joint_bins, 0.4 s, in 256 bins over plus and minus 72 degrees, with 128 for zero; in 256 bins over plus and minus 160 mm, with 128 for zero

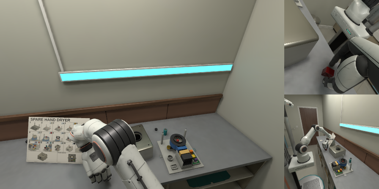R joints -35 43 83 -38 115 142, 465 256 36, -4 -4 -100, -82 -57 6, 22, tips 21 36 177, 22 97 178, 9 62 105, -14 57 94, -30 55 84. Torso joints 541. Base. Camera 30 136 776, 86 -21 -47, -24 -97 0

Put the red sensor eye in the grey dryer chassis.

128 128 128 128 128 128 27 128 133 128 128 125 128 128 128 128 128 128 128 128 128 128 128 128 128 128
